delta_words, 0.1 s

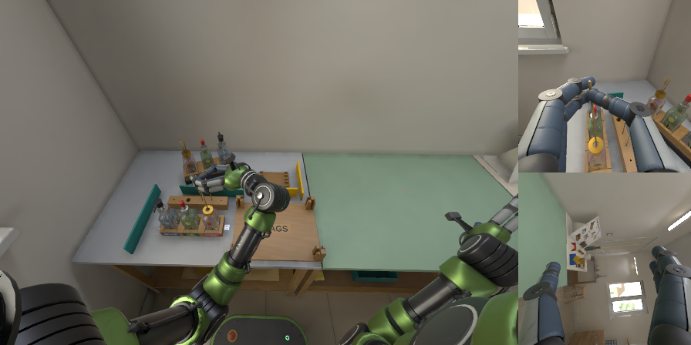R 633 461 264, 81 -4 59, -3 -100 -2, 126, tips 0 -75 146, 12 74 147, -12 74 147. L -178 447 386, -98 13 15, 17 8 98, 0, tips 0 -13 132, 12 -22 148, -12 -23 148. Base. Camera 749, 0 75 66, 100 0 0

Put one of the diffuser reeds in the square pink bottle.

R right 0i500500500m500500500 L left 2 down 26 away 10 tipnear 4 tipright 1t500499499i500504499m500504500 B500500500
